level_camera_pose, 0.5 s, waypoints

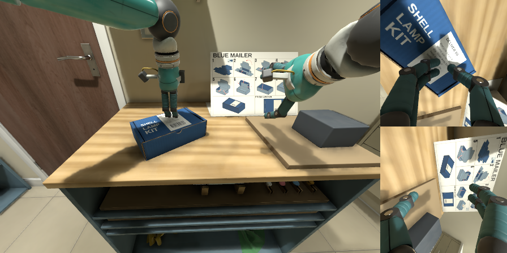R 228 113 362, 2 56 83, 2 -83 56, 100, tips 0 -60 145, 12 57 147, -12 57 147. L -57 178 394, 0 98 21, 6 -21 98, 14, tips 0 16 146, 12 -15 146, -12 -15 147. Base. Head 0 31. Camera 277, 0 52 85, 100 0 0
R557528340502556583502417556100t500500500i500500500m500500500 L486545348500598521506479598014t500500500i500500500m500500500 B500500500 E500500

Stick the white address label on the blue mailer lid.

L486549350500598521506479598013i500500501 E501500
